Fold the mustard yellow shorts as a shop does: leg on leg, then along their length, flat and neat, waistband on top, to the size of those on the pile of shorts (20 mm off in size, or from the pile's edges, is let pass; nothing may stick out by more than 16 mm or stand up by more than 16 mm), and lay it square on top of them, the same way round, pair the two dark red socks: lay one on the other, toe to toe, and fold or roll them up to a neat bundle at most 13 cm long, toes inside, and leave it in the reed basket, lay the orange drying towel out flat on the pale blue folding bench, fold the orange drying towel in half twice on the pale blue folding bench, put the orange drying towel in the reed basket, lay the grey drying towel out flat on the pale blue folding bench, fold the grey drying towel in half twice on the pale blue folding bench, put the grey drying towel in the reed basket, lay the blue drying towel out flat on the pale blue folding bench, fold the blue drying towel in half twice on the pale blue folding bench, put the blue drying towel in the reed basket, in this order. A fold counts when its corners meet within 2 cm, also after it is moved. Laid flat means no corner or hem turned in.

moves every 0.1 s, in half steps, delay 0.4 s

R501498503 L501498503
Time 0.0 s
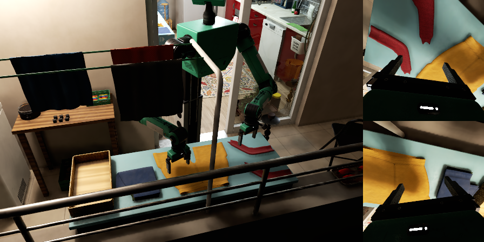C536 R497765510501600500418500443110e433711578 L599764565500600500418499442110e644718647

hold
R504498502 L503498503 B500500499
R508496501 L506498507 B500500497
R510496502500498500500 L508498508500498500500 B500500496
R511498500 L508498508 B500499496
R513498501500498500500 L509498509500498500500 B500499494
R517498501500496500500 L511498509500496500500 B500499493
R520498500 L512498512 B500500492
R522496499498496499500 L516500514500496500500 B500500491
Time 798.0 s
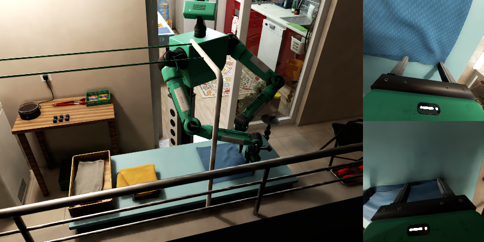C536 R608805550500600500522500403073e516736566 L595805598500600501478499598081e657712656

hold
R497502501
R497502501
hold
R499500502
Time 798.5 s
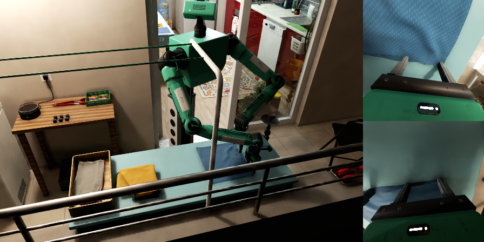C536 R608805550500600500522500402073e516736566 L595805598500600501478499598081e657712656

R499502502
hold
R497502501
hold
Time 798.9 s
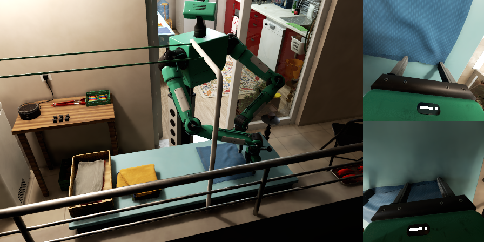C536 R608806550500600500522500402073e516736566 L595805598500600501478499598081e657712656

hold
R497486501 L499488502
R496470500501500503493 L500474500498500499490
R485458500 L501462494
R471452502500500500494 L499458488500500500485
R455456502 L498460484
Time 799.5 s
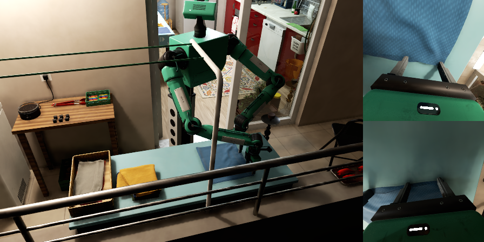C536 R608806550500600500522500403073e516736567 L595805598500600501478499598081e657712656

R447464501500500500496 L498466479500500500494
R443468501 L501472478
R443472501500500500495 L502474477500500500494
R442476503 L502476477
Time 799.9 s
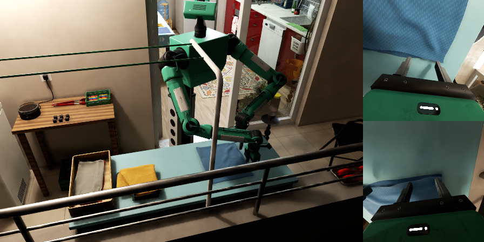C536 R605798550500600500522500402061e512735564 L596798597500600500478500597065e658709656

R439476504502500501495 L501480478500500500495
R437480505 L500484480
R438486505499500502495 L500486480500500500495
R438490507 L500486480
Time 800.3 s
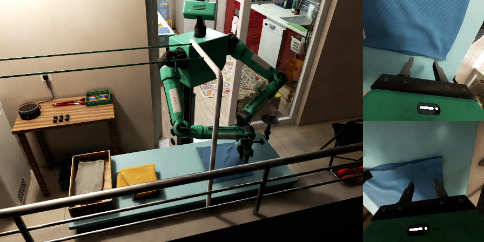C536 R593791550500600500522500402052e500736560 L596792592500600500478500598053e658706653

R438490507500500500496 L501488483498500499496
R437490509 L500490485
R438492512502500501496 L499492487500500500496
R440492513 L499492487
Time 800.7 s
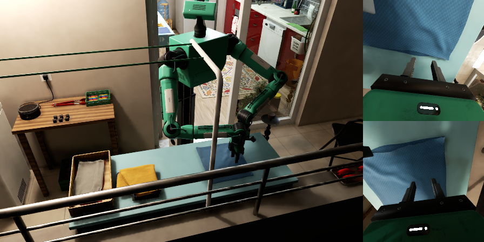C536 R580787550500600500522500402042e486736558 L596788587500600500478500598043e657704650

R437494514500500500497 L499494487500500500496
R438496516 L499496487e493492486
R442496513 L499496488
R456496511 L500496491
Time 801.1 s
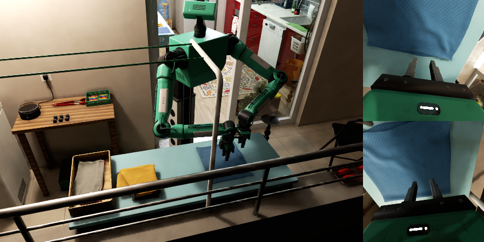C536 R566785552500600500522500402034e473736558 L596786583500600500478500598035e656703648

R473498508 L502498496
R489498504
R497498503
L499498502
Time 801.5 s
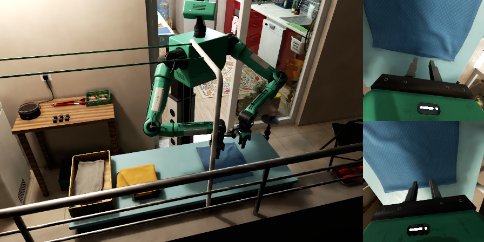C536 R553784554500600500522500402031e459733559 L596786579500600500478500598031e655702646

hold
R501498503
R504498502 L501498503 B500500499
R506498501 L505498502500498500500 B499501497
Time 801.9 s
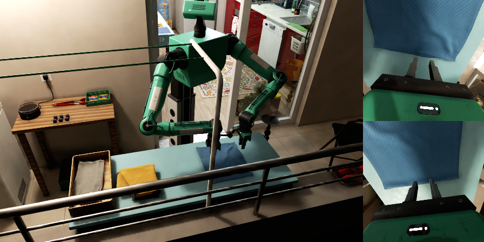C536 R549784555500600500522500402031e455733559 L596786579500600500478500598031e655702645

R507498499499498502500 L508498501 B498502495
R510498498499496502500 L510498502500498500500 B497503493
R515498496500496500500 L512498503498496499500 B496504492
R518498493500496500500 L514498502498494499500 B495505490
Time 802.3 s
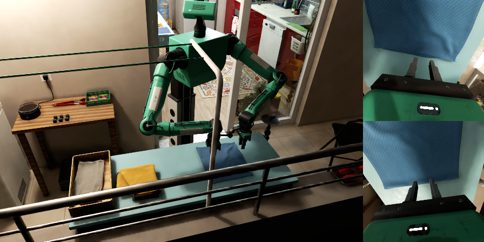C536 R549784555500600500522500402031e456733559 L596785578500600500478500598031e655702645

R523498493500494500500 L516498503500494500500 B495505487
R523498493500494500500 L519498502500494500500 B495506485
R525498489500494500500 L520500500500494500500 B494506484
R529498489500494500500 L522500501500494500500 B493507483
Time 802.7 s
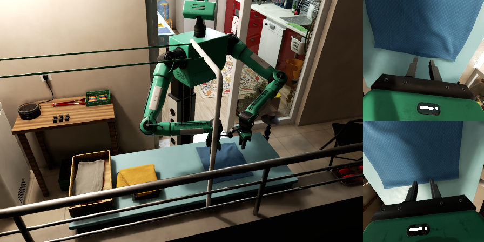C536 R549784555499600500522500402031e456733562 L596785578500600500478500597031e655702645

R531498490498492499500 L523498502500492500500 B492508482
R531498490498492499500 L526496501500492500500 B492508480
R534498489500492500500 L528498501500492500500 B492508479
R535498485500492500500 L526498501500492500500 B491509479
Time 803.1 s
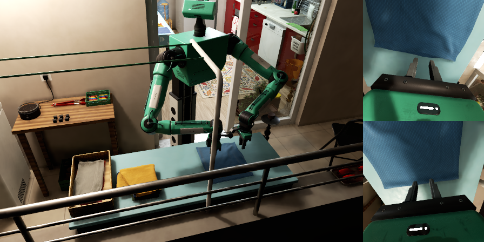C536 R549784555499600501522501402031e457733568 L596786578500600500478500597031e656701644

R538498484500490500500 L529500500500490500500 B491510478
R537496486500490500500 L530498502498490499500 B491510477
R537498486500492500500 L530498502500490500500 B491510476
R538498484498492499500 L529498500500492500500 B490509476
